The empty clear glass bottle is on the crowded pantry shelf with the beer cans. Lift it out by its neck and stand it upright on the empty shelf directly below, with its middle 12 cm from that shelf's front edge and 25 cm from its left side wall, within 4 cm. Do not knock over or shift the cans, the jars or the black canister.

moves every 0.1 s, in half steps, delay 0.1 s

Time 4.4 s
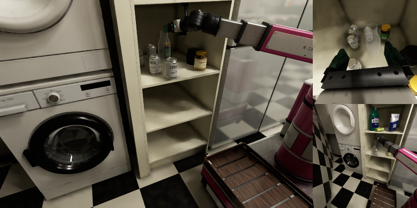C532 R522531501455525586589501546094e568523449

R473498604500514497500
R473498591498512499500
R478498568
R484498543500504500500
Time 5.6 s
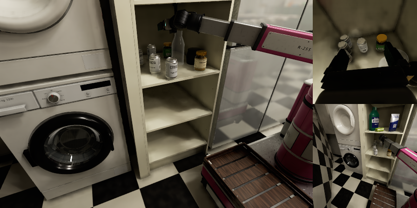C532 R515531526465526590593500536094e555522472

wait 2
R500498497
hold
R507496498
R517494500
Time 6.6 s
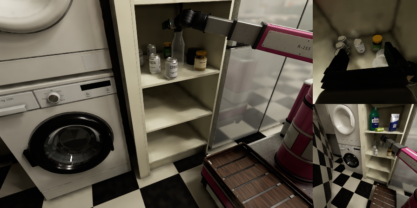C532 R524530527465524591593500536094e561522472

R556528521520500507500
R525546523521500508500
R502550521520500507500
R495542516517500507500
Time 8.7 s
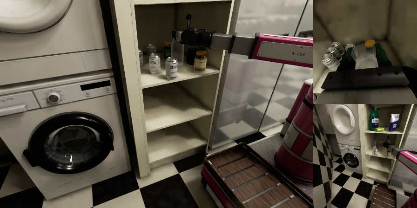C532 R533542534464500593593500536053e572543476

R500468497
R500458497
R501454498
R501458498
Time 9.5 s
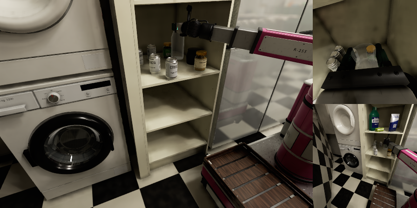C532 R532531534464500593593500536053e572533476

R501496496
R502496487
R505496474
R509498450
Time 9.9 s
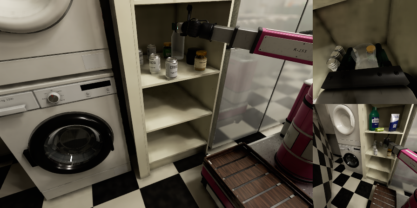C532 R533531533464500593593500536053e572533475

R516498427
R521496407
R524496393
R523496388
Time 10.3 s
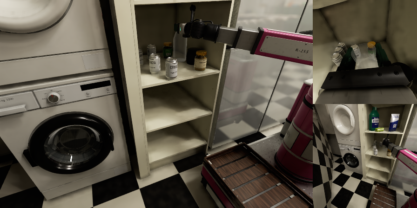C532 R535531519464500593593500536053e576534463

R523498388
R523498388
R524498386
R521498387
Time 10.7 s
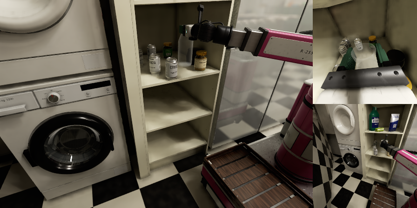C532 R540531496464500593593500536053e582534443

R518498387
R514496386
R510502388
R505528399
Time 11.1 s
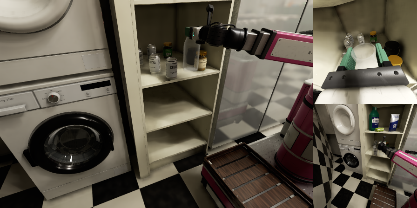C532 R544531472464500593593500536053e586534423

R502558417
R500584443
R498602466
R496612485
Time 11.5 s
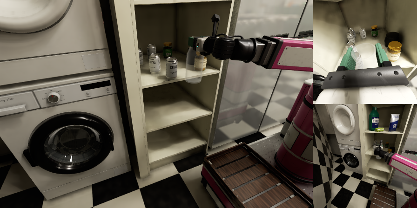C532 R545542455464500593593500536053e588544409

R496612492
R497612498
R497612498
R497612498
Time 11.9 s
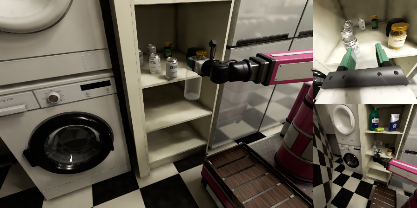C532 R545566452464499593593500536053e587563407

R498610496
R497612498
R496612502
R492608514
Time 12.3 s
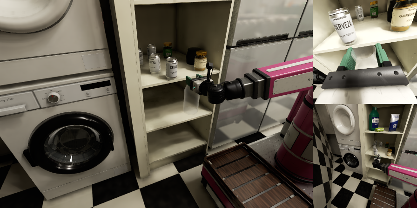C532 R544590452464499593593500536053e586583406

R485600531
R474582555
R465560578
R460534595
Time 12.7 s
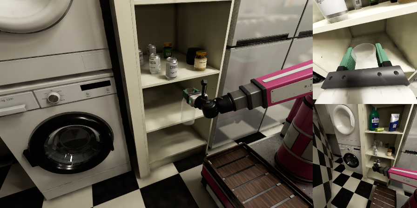C532 R540612461464499593593500536053e580604416

R458514601
R460502602
R461498600
R464500590
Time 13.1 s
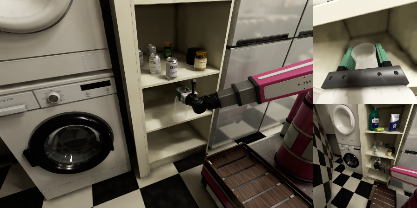C532 R533616479464500593593500536053e573606429

R469504576
R476508559
R481508546
R486506529
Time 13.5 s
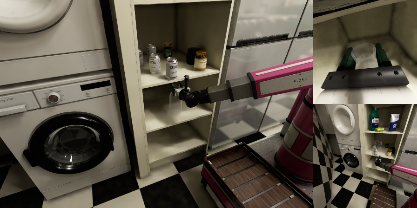C532 R527618496464500593593500536053e567608444

R493502517
R497498508
hold
hold
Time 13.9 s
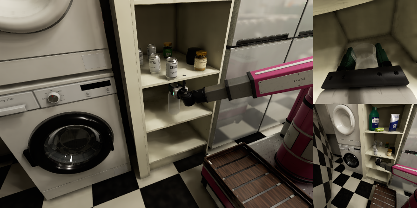C532 R525620501464500593593500536053e565610448

hold
R500498497
R501502498
R500506500
R500506500
R498506499
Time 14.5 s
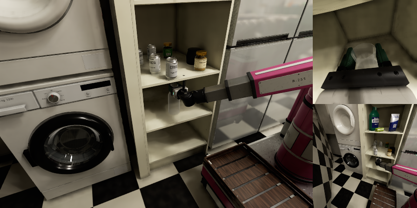C532 R525621500464500593593500536053e565611448

R500506497
R500496500
hold
hold
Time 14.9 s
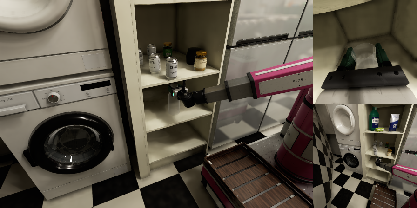C532 R525621500464499593593500536053e565611448

hold
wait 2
R500498497500500500540
R500498497500500500540
R500498500500500500540
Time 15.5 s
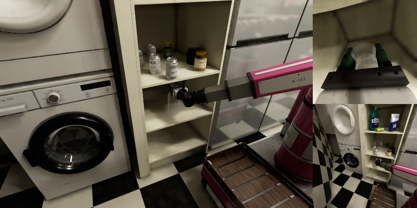C532 R525621500464500593593500536054e565611448

R500498500
R501498496
R505498486
R510498473
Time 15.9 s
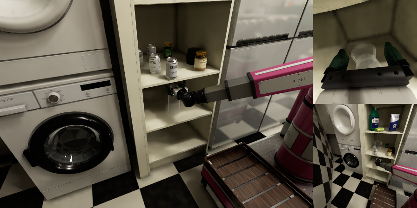C532 R525621500464500593593500536094e565611447

R519496454
R526496435
R533496415
R538496404
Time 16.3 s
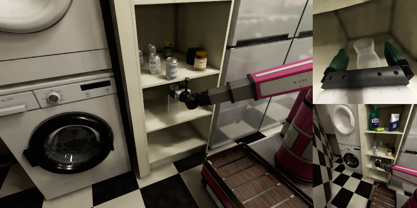C532 R528621491464500593593500536094e568611440

R541494401
R537494406
R532496416
R524498433
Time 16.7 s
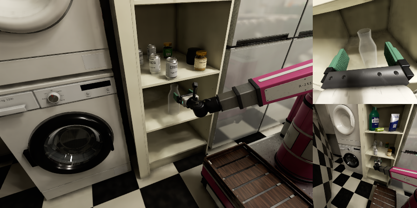C532 R537620469464500593593500536094e578609419

R516498457
R508498476
R503498490
hold
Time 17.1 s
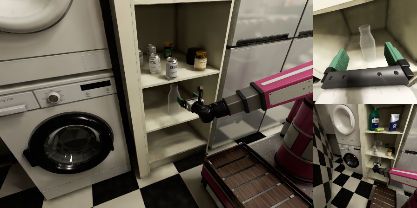C532 R540620461464500593593500536094e580609414

R500498500
hold
hold
hold
R499498502
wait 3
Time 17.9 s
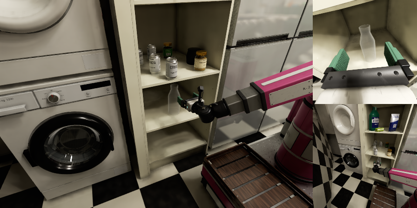C532 R540620461464500593593500536094e580609414

hold
hold
hold
hold
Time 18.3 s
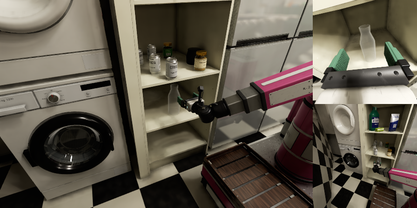C532 R540620461464500593593500536094e580609414

hold
hold
hold
hold
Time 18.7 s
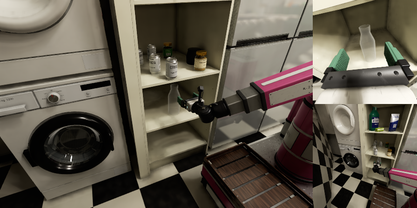C532 R540620461464500593593500536094e580609414

done
